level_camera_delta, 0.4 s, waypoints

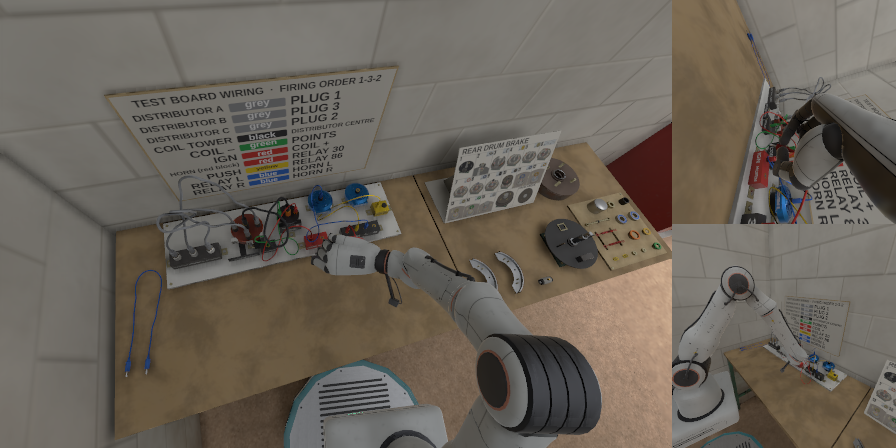R 66 870 325, -37 76 54, -93 -31 -20, 0, tips 24 52 155, 28 77 158, 9 65 89, -14 62 79, -31 60 72. Base. Camera 989, 10 89 44, 99 -11 0

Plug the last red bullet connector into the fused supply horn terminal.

R497518471466516496500t502514493i501487492m500500500r500500499l500500500
